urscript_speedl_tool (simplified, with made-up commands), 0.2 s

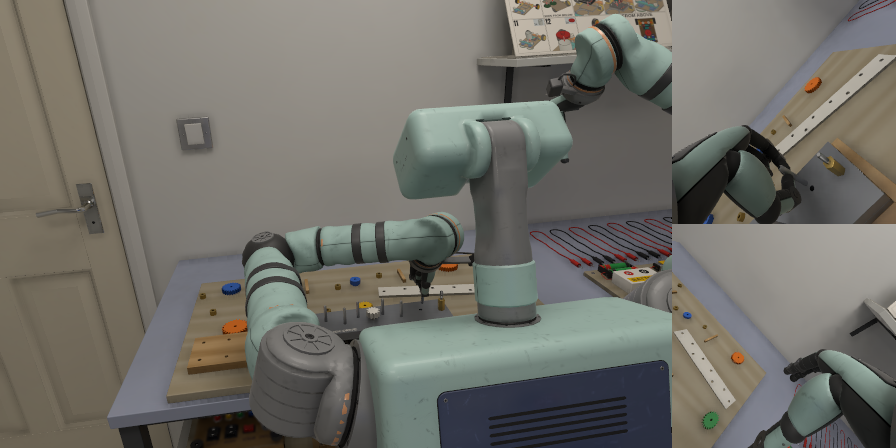R 377 195 820, 0 100 0, -14 0 99, 81, tips 13 -10 103, 18 89 104, 3 90 105. L 144 464 805, -2 100 9, 13 9 -99, 0, tips 15 -31 90, 16 -44 92, 6 -37 55. Base. Camera 1382, -2 36 93, 100 6 0

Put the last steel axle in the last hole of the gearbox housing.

right: speedl(in_tool([0.003, 0.000, -0.001, 0.00, 0.00, 0.00]), a=5)
right: rq_move(0)
right: set_thumb([0.000, 0.000, 0.000])
right: set_index([0.000, 0.000, 0.000])
right: set_middle([0.000, 0.000, 0.000])
left: speedl(in_tool([0.002, -0.001, 0.026, 0.00, 0.00, 0.00]), a=5)
left: rq_move(255)
left: set_thumb([0.000, 0.000, 0.000])
left: set_index([0.000, 0.000, 0.000])
left: set_middle([0.000, 0.000, 0.000])
set_base([0.000, 0.000, 0.00])
